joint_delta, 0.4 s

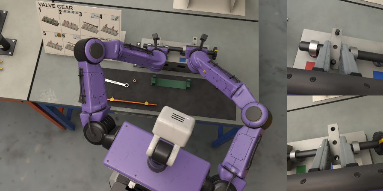R joints 108 5 60 79 52 48 63, 651 82 190, 69 26 -68, 35 -94 0, 22. L joints 128 32 31 113 33 63 100, 593 248 147, 69 25 -68, 34 -94 0, 22. Torso joints 811. Base. Camera -54 6 1448, 28 14 -95, 45 -89 0

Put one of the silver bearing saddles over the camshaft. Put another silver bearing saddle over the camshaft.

R499503500499501497498478 L495496504497500512512478 B500500500
